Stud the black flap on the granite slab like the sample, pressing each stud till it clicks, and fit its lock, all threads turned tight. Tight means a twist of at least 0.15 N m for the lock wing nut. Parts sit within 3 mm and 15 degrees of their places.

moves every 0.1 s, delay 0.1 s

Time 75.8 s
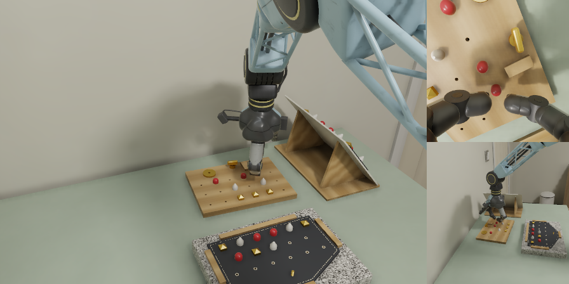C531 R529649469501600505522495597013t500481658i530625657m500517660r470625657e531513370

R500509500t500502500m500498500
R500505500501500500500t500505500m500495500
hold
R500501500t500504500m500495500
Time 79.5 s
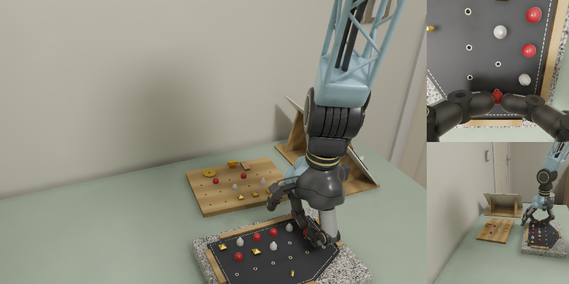C531 R548644405498600505464494593007t500483658i530595676m500514660r470595676e550471350

R500508500
R500509500
R500510500
R500511500
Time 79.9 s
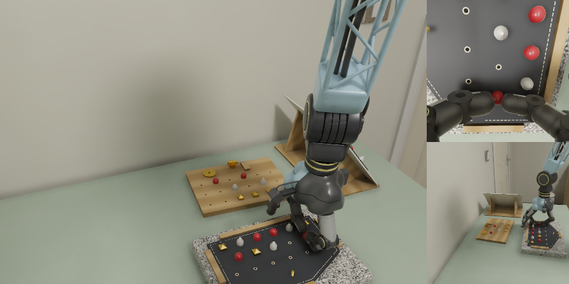C531 R547647405498600505464494593007t500484658i530594676m500514660r470594676e550473352

hold
hold
hold
R500506501t500506497m500489495
R500504501t500500501m500499500
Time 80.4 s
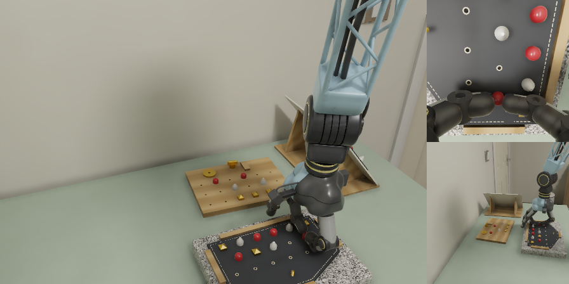C531 R547647405498600506464494593008t500484657i530594676m500515660r470594676e550473352

R500502501t500499500m500501500
R500501501
R500499500t500499499m500502500
R500496500t500498500i500502499m500502500r500502499
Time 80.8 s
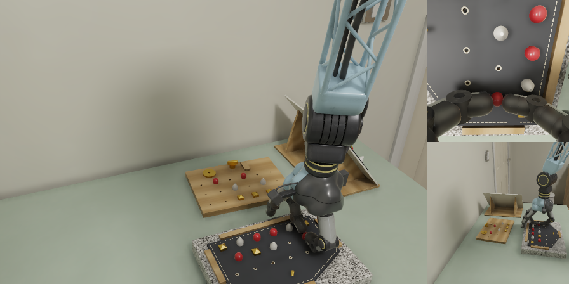C531 R547647405498600505464494593009t500483657i530594676m500515660r470594676e550473352

R500489500i500504498r500504498
R498483504500498500500i500515492r500514493
R488483518500494500500t500499501i500517491r500522488
R476486534500490499500i500516490r500520488
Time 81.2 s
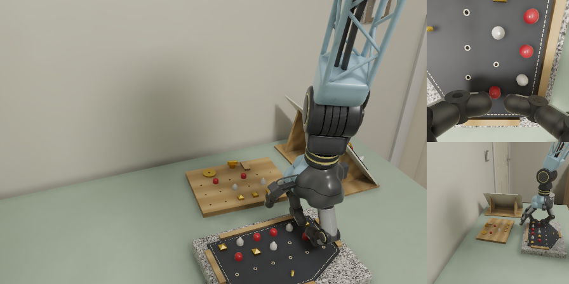C531 R547642406498600505463494593012t500481657i530603672m500517660r470603672e550470350

R466493547499488499500i500515489r500514490
R461497554500486500500i500512490r500509493
R460500557500485500500i500509493r500506495
R461500556500486500500i500505496r500504497e484532519
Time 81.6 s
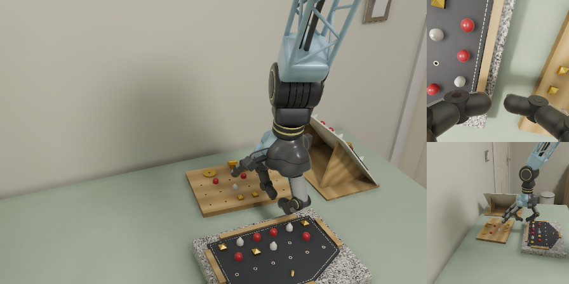C531 R533639427497600504446495584013t500480658i530621660m500517660r470622659e544476353

R463501551501487500500e486533519
R468502546501488501500r500502498e490531517
R475504538501490501500e493529516
R480506529501493500500e495525513
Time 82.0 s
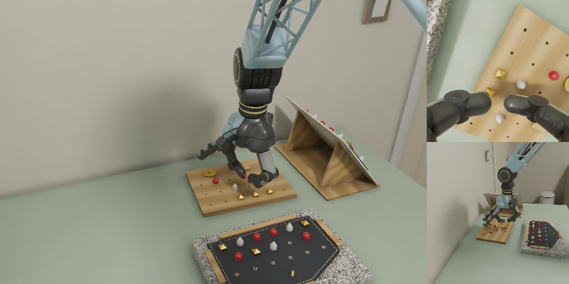C531 R518640447497600503431496573013t500480658i530624657m500517660r470624657e538490361

R487508518501495500500e498518509
R493508509501497501500
R498505504501498501500
hold
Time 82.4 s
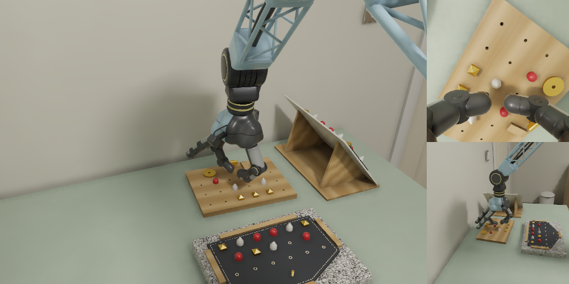C531 R513643454497600503427495568013t500480658i530624657m500517660r470625657e537499366

hold
hold
R501507499
R501514499500501500500
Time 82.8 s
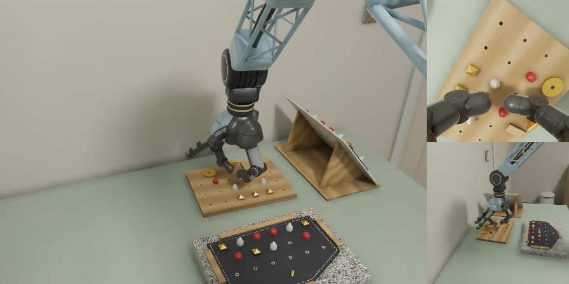C531 R513643454496600504426495568013t500480658i530624657m500517660r470625657e537499366

R501519499
R501518500
R501515499
R501510500t500502500m500498500
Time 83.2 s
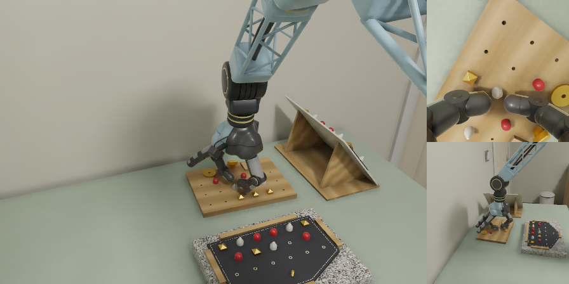C531 R514651454496600503427495568013t500480658i530624657m500517660r470625657e536503368

R500505500t500505500m500495500
hold
R500501499t500504500m500495500
Rt500499500m500499500
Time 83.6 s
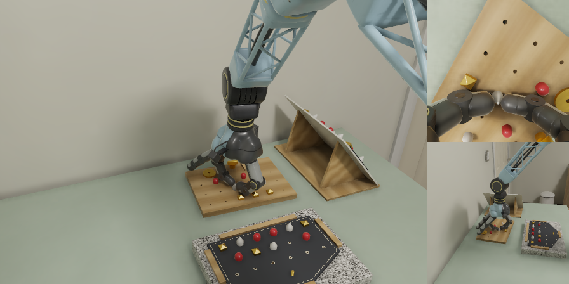C531 R514653454496600504427495568007t500484658i530624657m500514660r470625657e536505369

Rt500500499i500497503m500497498r500496503
Ri500493506r500493506
Rt500502499m500495498r500493506
R500499500t500505498i500495504m500492496r500492506
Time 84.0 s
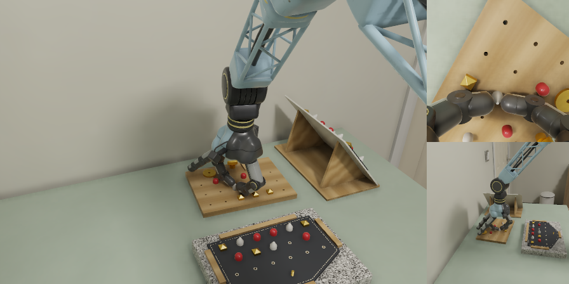C531 R514653454496600504427495568007t500483658i530620661m500513660r470620661e536505369

R500497500t500507497i500492506m500488494r500492506
R500491500t500507496i500492506r500492506
R500483498501501500500t500508496i500492506r500492505
R500473492501503501500i500492505r500492505
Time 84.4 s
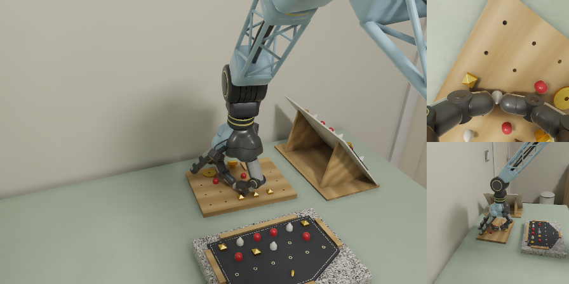C531 R514651454496600504427495568006t500483658i530612667m500513660r470611668e536504368

R499467482501506501500i500494504r500492505
R499473463501508501500i500495503r500492505
R497483447500510501500i500495502r500493504
R497493438500510501500
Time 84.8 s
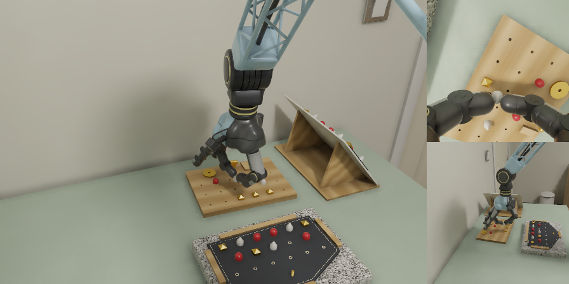C531 R513640443495600506434492575006t500484658i530605672m500513660r470602674e536491361

R498498438501510501500i500497502
R498501437501510500500i500494503r500498501
R497500437500510500500
R497500438500510501500i500498501
